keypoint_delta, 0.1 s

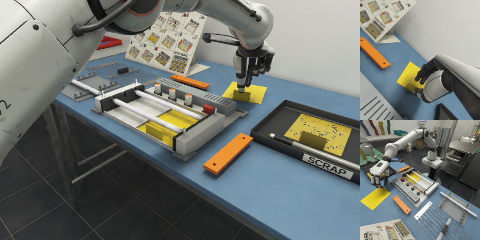R 222 317 790, 8 98 18, 40 -20 90, 20, tips 21 46 176, 33 87 178, 9 87 178, -14 57 94, -30 55 85. Base. Camera 380, 1 50 86, 100 -1 0

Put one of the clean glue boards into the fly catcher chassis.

R500513500500500501500500501t500500500m500500500r500500499l500500500 B500500500
